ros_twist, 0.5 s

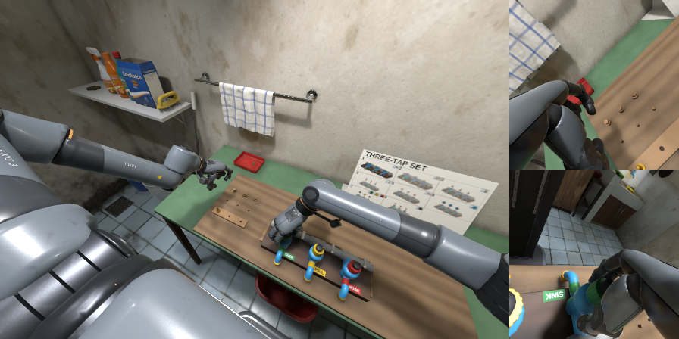R 412 73 108, 2 0 -100, -77 64 -1, 49, tips 16 14 124, 27 80 125, 6 79 125, -13 40 65. L 456 386 181, 1 0 -100, -99 16 -1, 22, tips 18 -20 108, 26 -73 109, 6 -44 75, -13 -40 66. Base. Camera 123 40 702, 63 35 -70, 48 -88 0

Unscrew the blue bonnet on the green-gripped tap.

right_twist: {linear: {x: 0.001, y: -0.004, z: -0.001}, angular: {x: 0.01, y: 0.01, z: -1.79}}
right_gripper: {position: 0.049}
right_thumb: {thumb_x: 0.000, thumb_y: 0.000, thumb_z: 0.000}
right_index: {index_x: 0.000, index_y: 0.000, index_z: 0.000}
right_middle: {middle_x: 0.000, middle_y: 0.000, middle_z: 0.000}
right_ring: {ring_x: 0.000, ring_y: 0.000, ring_z: 0.003}
left_twist: {linear: {x: 0.000, y: 0.000, z: 0.000}, angular: {x: 0.00, y: 0.00, z: 0.00}}
left_gripper: {position: 0.022}
left_thumb: {thumb_x: 0.000, thumb_y: 0.000, thumb_z: 0.000}
left_index: {index_x: 0.000, index_y: 0.000, index_z: 0.000}
left_middle: {middle_x: 0.000, middle_y: 0.000, middle_z: 0.000}
left_ring: {ring_x: 0.000, ring_y: 0.000, ring_z: 0.000}
cmd_vel: {linear: {x: 0.000, y: 0.000}, angular: {z: 0.000}}
